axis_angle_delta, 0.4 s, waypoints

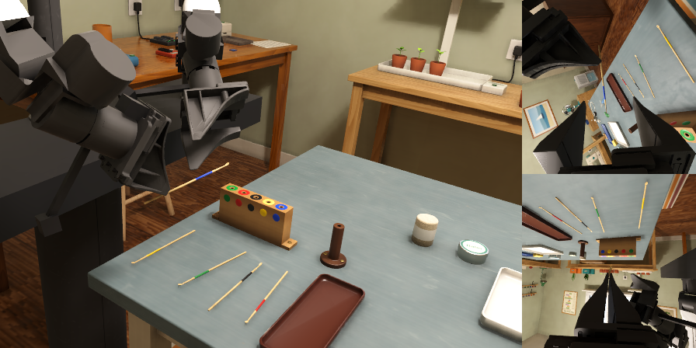R 313 -116 146, 32 79 -52, -92 39 3, 2. L 298 -23 173, 65 -54 -54, -35 42 -84, 75. Camera 711 -583 453, -42 81 -41, 86 50 9

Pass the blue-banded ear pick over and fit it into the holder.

right rotation: 0.30 -0.95 0.01 0.1; gripper: 0.0
left position: 2.3 -2.2 -1.2; rotation: -0.91 -0.27 0.32 1.3
